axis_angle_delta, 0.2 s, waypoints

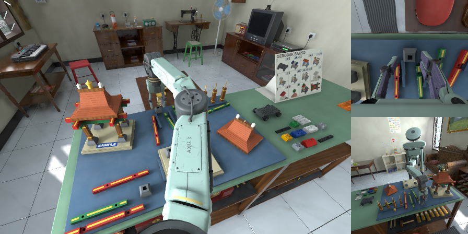R 914 60 73, 0 0 -100, 28 -96 0, 54. Base. Camera 240 -5 566, 75 -4 -66, -6 -100 0

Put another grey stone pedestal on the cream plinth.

position: 0.1 0.0 -1.3; rotation: 0.01 0.04 1.00 0.5
base: 0.0 0.0 0.0
